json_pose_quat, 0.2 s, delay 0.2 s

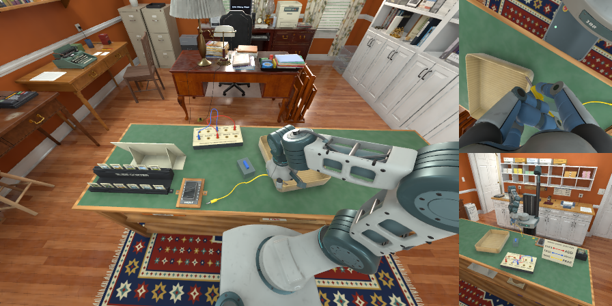R 340 -41 187, 7 -23 -97, 30 93 -20, 0, tips 0 20 131, 13 0 160, 0 -19 96, -13 0 160. Base. Head 1 51. Camera 16 165 753, 63 2 -77, 2 -100 0
{"arm": {"position": [0.340, -0.041, 0.187], "rotation": [0.053, 0.148, 0.981, -0.111], "gripper": 0.000, "thumb": [0.000, 0.020, 0.131], "index": [0.013, 0.000, 0.160], "middle": [0.000, -0.019, 0.096], "ring": [-0.013, 0.000, 0.160]}, "base": [0.000, 0.000, 0.000], "head": [0.025, 0.886]}

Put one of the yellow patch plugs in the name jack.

{"arm": {"position": [0.398, 0.035, 0.240], "rotation": [0.093, 0.191, 0.977, 0.019], "thumb": [0.000, 0.026, 0.125], "index": [-0.005, 0.000, 0.150], "middle": [0.000, -0.024, 0.097], "ring": [0.005, 0.000, 0.151]}, "head": [0.022, 0.886]}
